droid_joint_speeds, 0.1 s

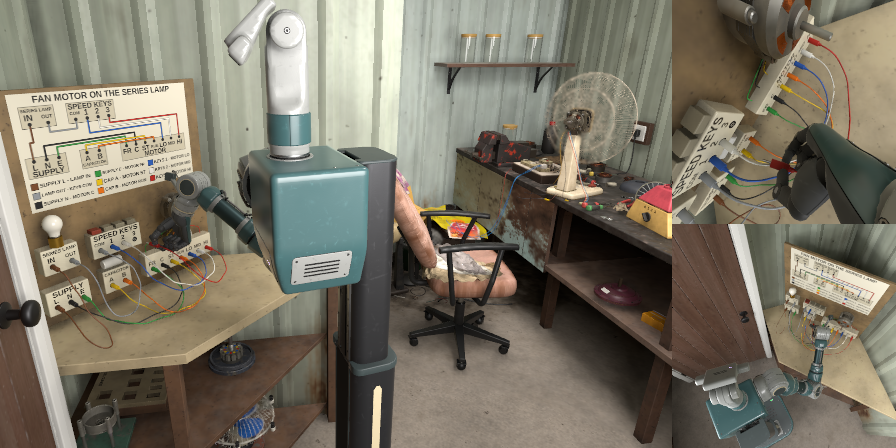R joints -17 29 60 115 43 -100 115, 315 -550 982, 81 18 -55, -40 -52 -75, 1, tips 18 34 106, 19 57 108, 7 44 64, -10 43 56, -22 42 51. Torso joints 770. Base. Camera 248 788 1520, -31 -88 -35, -94 34 0

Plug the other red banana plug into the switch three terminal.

[0.44, 0.23, -0.16, -0.66, -0.15, -0.02, 0.46, 1.00, 0.000, 0.000, 0.000, 0.000, 0.000, 0.000, 0.000, 0.000, 0.000, 0.000, 0.000, 0.000, 0.000, 0.000, 0.000, 0.001, 0.000, 0.000, 0.00]
